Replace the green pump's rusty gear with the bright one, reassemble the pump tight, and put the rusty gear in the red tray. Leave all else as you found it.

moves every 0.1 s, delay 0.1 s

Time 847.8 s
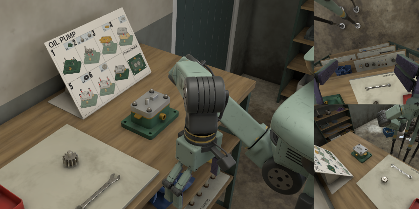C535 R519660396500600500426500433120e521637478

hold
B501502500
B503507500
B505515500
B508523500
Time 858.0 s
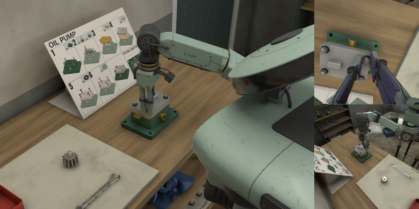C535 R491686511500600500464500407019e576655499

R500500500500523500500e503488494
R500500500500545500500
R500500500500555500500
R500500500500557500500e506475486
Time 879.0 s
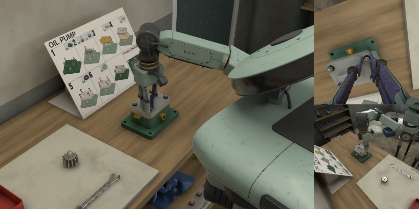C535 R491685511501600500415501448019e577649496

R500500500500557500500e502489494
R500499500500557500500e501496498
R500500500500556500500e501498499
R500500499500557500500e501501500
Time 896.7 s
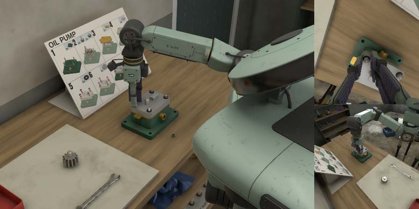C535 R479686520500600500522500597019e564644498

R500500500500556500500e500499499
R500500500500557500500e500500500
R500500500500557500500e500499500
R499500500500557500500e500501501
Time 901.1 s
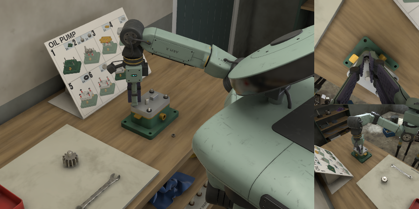C535 R479686520500600500480500598011e563652502

R500500501500444500500e500499500
R500500500500443500500
R500500500500444500500e500499499
R500500500500442500500
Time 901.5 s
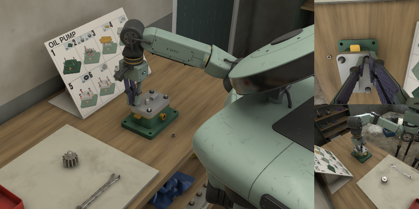C535 R479686520500600500414500551011e563653503

R500500500500443500500e500497499
R500500501500444500500e500497499
R500500500500442500500e500499500
R499500500500442500500e500499500
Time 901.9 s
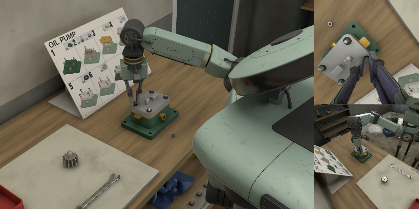C535 R479686520500600500404500471011e563652502

R499500500500446500500
R499500500500450500500
R500500500500463500510
R500500500500481500508
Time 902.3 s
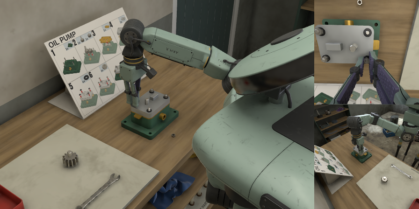C535 R479686520500600500451500413011e562654503

hold
hold
R500500500500513500500
R500500500500535500500
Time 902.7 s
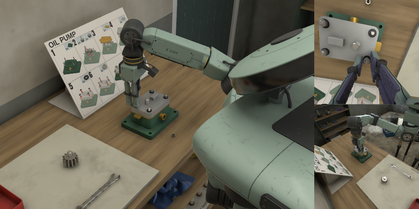C535 R479686520500600500458500409019e562656504

R500500500500551500500e504484493
R500499500500556500500
R500499500500557500500
R500500500500558501500
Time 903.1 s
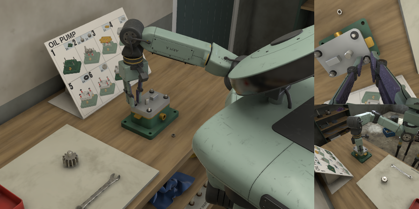C535 R479686520500600500408500460019e563650501

R501500500500558501500
R501500500500558500500e502490495
R500500499500557500500
R499500500500556500500e500500500
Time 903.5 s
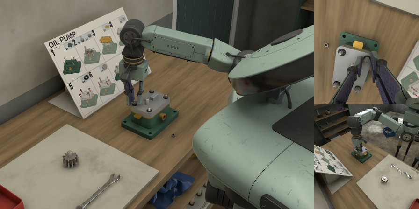C535 R479686520500600500409500542019e564644498

R500499500500557500500e500501500
R500500500500556501500e500503501
R500500500500556500500e501499499
R499500500500557500500e499501501
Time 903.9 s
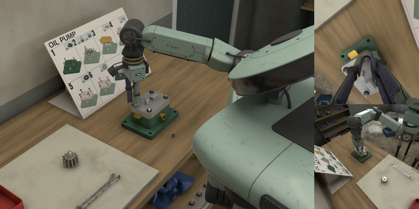C535 R479686520500600500470500595019e564644498

R499500500500558500500e499498500
R499500500500557500500e500502501
R500500500500557500500e500498499
R500500500500556500500e500501500
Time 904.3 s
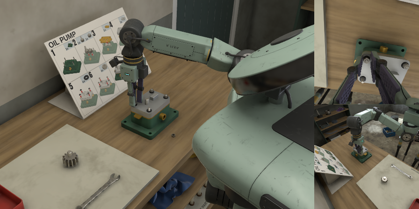C535 R478686520500600500551500586019e564643498

R500500500500558500500e501498499
R500500500500558500500e500502501
R500500500500557500500e500498499
R500500500500557500500e500502501
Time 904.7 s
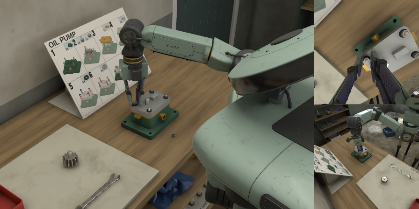C535 R479686520500600500598500520019e564643498

R500500501500556500500e500498499
R500500501500556500500e500502501
R500500500500552500500e500500500
R500500500500543500500e500498499
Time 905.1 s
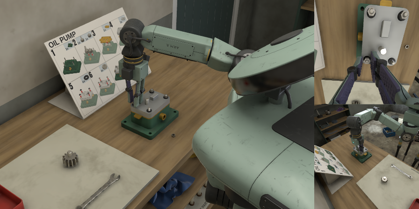C535 R479686520500600500581500441019e564643498

R500500500500529500500e500500500
hold
R500500500500503500500
R500500500
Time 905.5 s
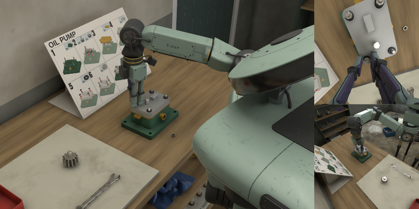C535 R479686520500600500556500417019e564643498

hold
R500500500500499500481
hold
R500500500500500500500
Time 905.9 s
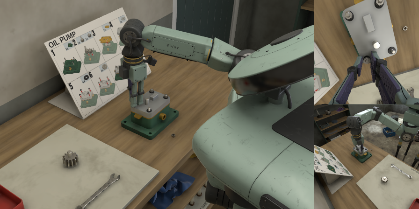C535 R479686520500600500556500417018e564643498

hold
hold
hold
hold
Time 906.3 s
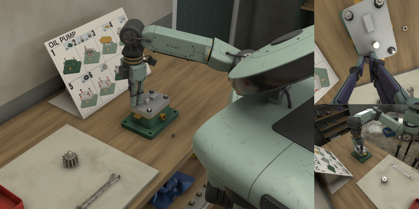C535 R479686520500600500556500417012e564643498

hold
R500500500500488500500
R500500500500465500500
R499500500500449500500
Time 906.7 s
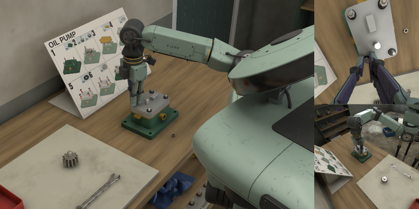C535 R479686520500600500566500425011e564644498

R500500500500443500500
R500500500500443500500
R500500500500443500500
R500500500500443500500e498506503
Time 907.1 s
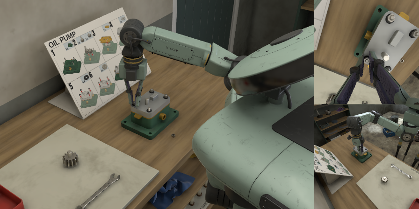C535 R478686520500600500600500498011e563650501

R500500500500443500500
R500500500500444500500e500498499
R500500500500443500500e501498499
R500500500500443500500e502499499
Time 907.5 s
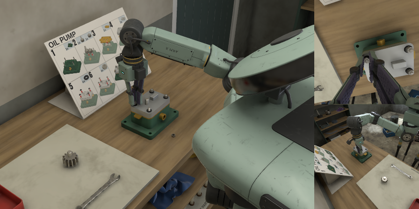C535 R479686520500600500569500572011e562653502

R500500500500443500500e501498499
R500500500500442500500
R500500500500443500500e501498499
R500500500500444500500
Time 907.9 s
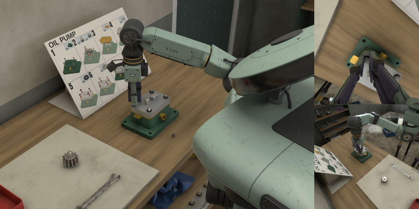C535 R479686520500600500492500600011e563653503

R500500500500443500500e501498499
R500500501499442500500e500500500
R499500500500444500500e500500500
R499500501500444500500e500500500
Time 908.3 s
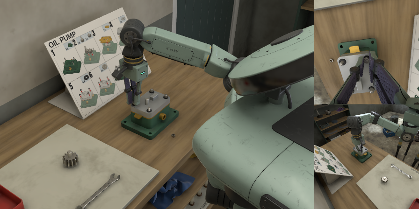C535 R479685520500600500420500561011e563652502

R499500501500444500500e499502501
R499500501500443500500e500498499
R499500500500443500500
R499500500500443500500e500498499
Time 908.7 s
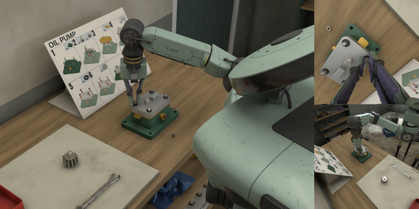C535 R479685520500600500402500483011e563652502

R499500500500443500500e500497499
R499500500500448500500
R499500500499458500500
R499500500499471500510
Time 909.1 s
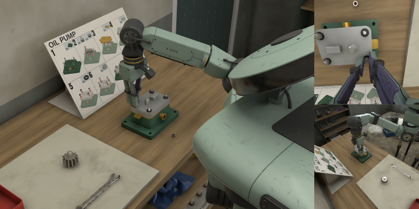C535 R479685520500600500442500418011e562653503

R499500500500486500508
hold
hold
R501500500500513500500
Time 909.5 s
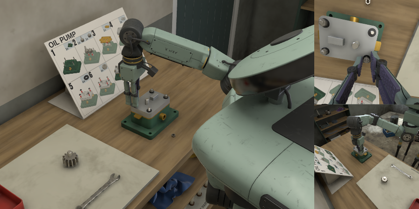C535 R478685520500600500459500409019e561655504

R501500500500535500500
R500500500500550500500
R500499500500556500500
R500500500500558501500e505481491
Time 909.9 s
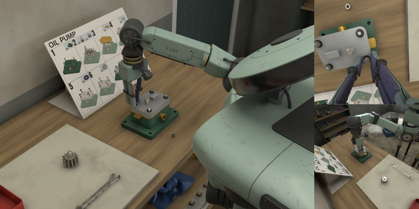C535 R479685520500600500419500442019e562652502

R500500500500558501500
R501500500500556500500
R500499500500557500500e501491496
R500500500500557500500e501495498
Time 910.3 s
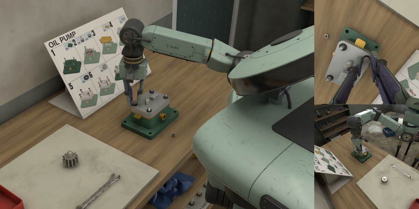C535 R479685520500600500403500522019e564645499

R500500500500557500500e501501500
R500500500500556500500e501499499
R499500499500557500500e500502501
R500500500500557500500e501498499
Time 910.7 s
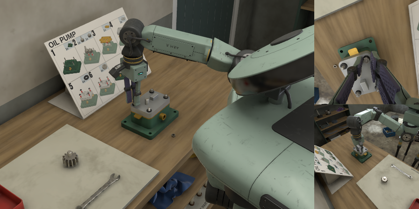C535 R479685520500600500451500587019e564644498

R500500500500556500500e500502501
R500500500500557500500e500499499
R499500500500558500500e500502501
R500500500500557500500e500498499
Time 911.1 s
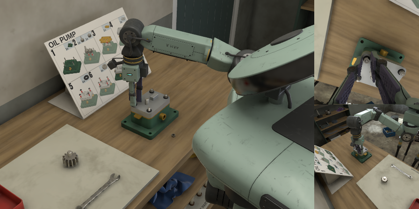C535 R479686520500600500532500595019e564643498

R500500500500557500500e500501501
R500500500500557500500e500498499
R499500500500557500500e499501501
R500500500500557500500e500499499
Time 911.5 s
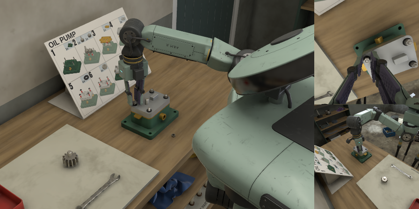C535 R478685520500600500591500541019e564643498

R500500500500558500500e500502501
R500500501500558500500e500498499
R500500500500557500500e499501501
R500500500500553500500e500500500
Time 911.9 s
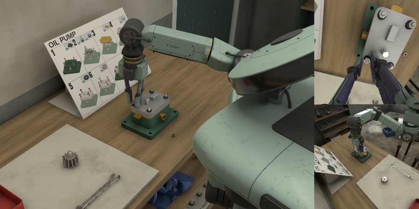C535 R478685520500600500591500458019e564643498

R500500500500545500500e500498499
R500500501500532500500e500498499
R500500500500515500500
R500500500
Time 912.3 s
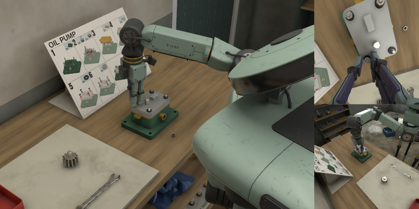C535 R478685520500600500554500416019e564643498

hold
hold
R500500500500500500481
hold
hold
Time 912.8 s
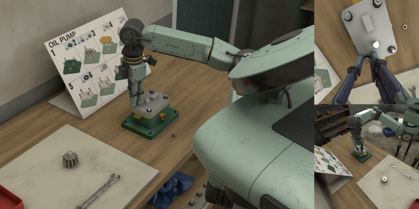C535 R478685520500600500553500415016e564643498

hold
hold
hold
hold
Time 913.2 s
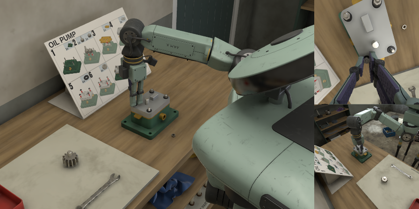C535 R479685520500600500553500415012e564643498

hold
R499500500500487500500
R499499500500465500500
R499499500500449500500e497520510
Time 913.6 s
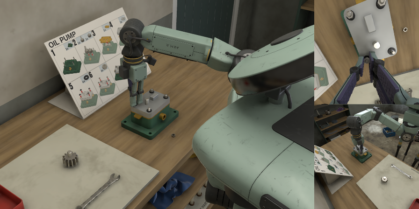C535 R479685520500600500564500423011e564643498

R500499500500443500500
R500499500500441500500
R500499500500443500500
R500499500500444500500e499503501
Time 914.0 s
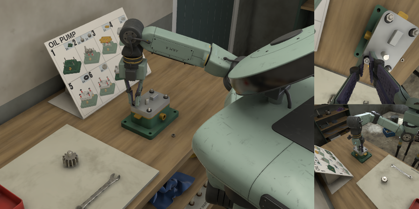C535 R478685520500600500600500495011e563651502

R500499500500444500500
R500499500500443500500e501497499
R500499500500442500500e501497499
R500499500500443500500e500499500
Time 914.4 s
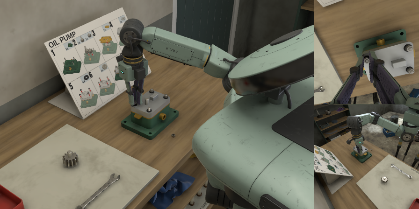C535 R479685520500600500571500571011e562652502

R500499500500443500500e500500500
R500499500500443500500e500503501
R500499500500442500500e501498499
R500499501500444500500
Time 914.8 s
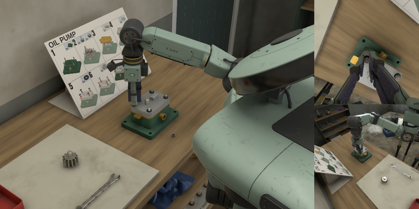C535 R479685520500600500495500600011e563653503

R500499501500444500500e501498499
R500499501500444500500e500498499
R500499501500443500500e500498499
R499499501500443500500e500498499
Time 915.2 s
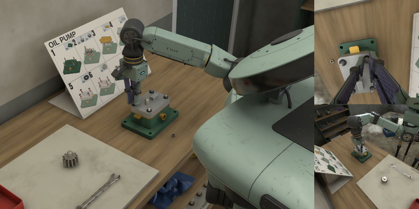C535 R479685520500600500423500564011e563652502

R499499501500443500500
R499499501500444500500e500498499
R499499501500444500500
R499499501500443500500e501497499
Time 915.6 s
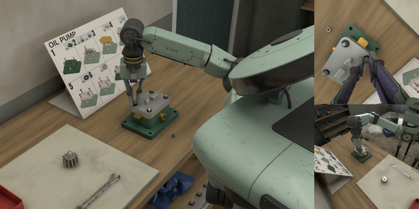C535 R479685520500600500401500486011e563653502

R499499501500442500500e501497499
R499499501500448501500
R499499501500455500500
R499499500500468500510
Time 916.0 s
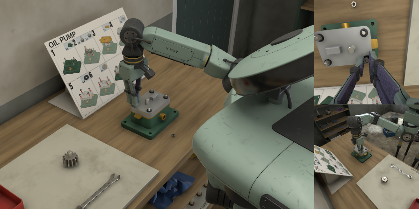C535 R479685520500600500441500419011e562653503

R499499500500485500508
hold
hold
R501501500500513500500
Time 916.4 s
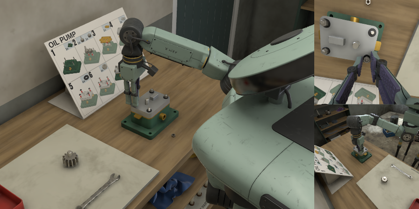C535 R478685520500600500459500409019e561655504

R501501500500535500500
R500500500500551501500
R500499500500556501500
R500500500500558500500e504481491
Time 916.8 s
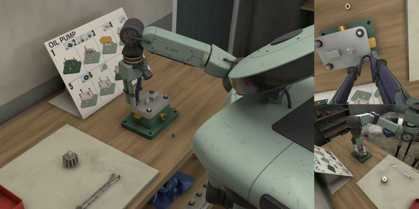C535 R479685520500600500418500443019e563652502

R500500500500556500500
R500499500500557500500
R501499500500556500500
R500500500500557501500e502494497
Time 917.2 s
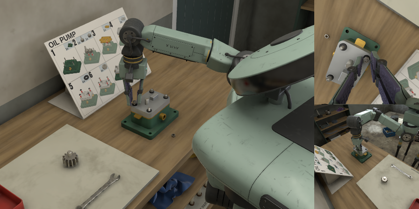C535 R479685520500600500403500523019e564645499

R500500499500557501500e501501501
R500500500500557500500e500502501
R500500500500557500500e499504502
R499500500500557500500e500501500
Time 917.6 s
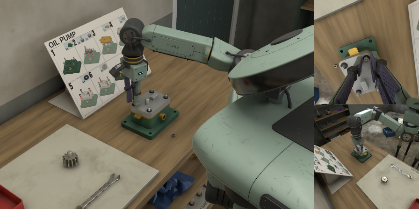C535 R479685520500600500451500587019e564643498

R499500500500557500500e500502501
R500500500500557500500e500499500
R500500500500556500500e500502501
R500500500500557500500e500498499
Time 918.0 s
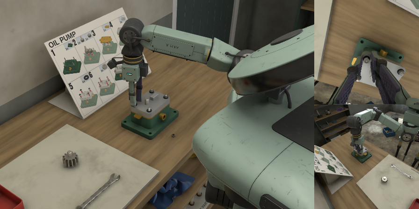C535 R478685520500600500532500595019e564644498

R499500500500558500500e499502501
R500500500500557500500e500498499
R500500500500557500500e500502501
R500500500500556500500e500498499
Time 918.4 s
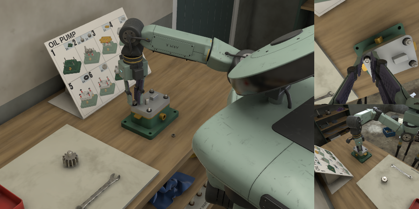C535 R478685520500600500592500539019e564643498

R500500500500557500500e500502501
R500500501500557500500e500498499
R500500500500556500500e500501501
R500500500500553500500e500500500
